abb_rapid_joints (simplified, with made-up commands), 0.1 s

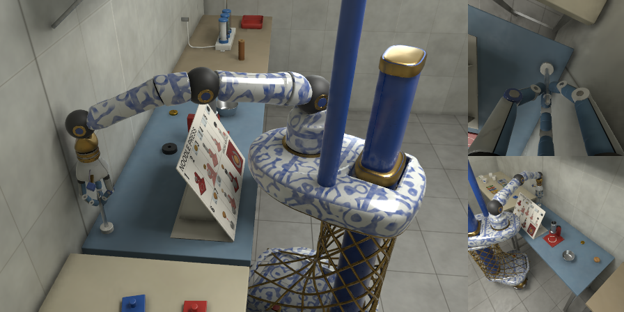R joints -51 70 -12 39 12 72 27, 499 471 128, -1 0 -100, 96 27 -1, 9, tips 0 -10 148, 12 7 148, -12 7 147. Torso joints 570. Base. Camera -318 1059 928, 43 -70 -58, -85 -52 -1
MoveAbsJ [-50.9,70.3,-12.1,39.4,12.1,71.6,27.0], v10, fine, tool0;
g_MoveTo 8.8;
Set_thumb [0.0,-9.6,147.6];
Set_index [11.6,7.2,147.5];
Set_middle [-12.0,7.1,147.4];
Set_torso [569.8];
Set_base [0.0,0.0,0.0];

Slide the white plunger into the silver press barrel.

MoveAbsJ [-50.9,70.2,-12.1,39.5,12.1,71.5,27.0], v10, fine, tool0;
g_MoveTo 0.0;
Set_thumb [0.0,2.3,140.0];
Set_index [-5.6,-3.0,135.9];
Set_middle [5.2,-3.1,135.8];
Set_base [0.2,-0.1,0.0];
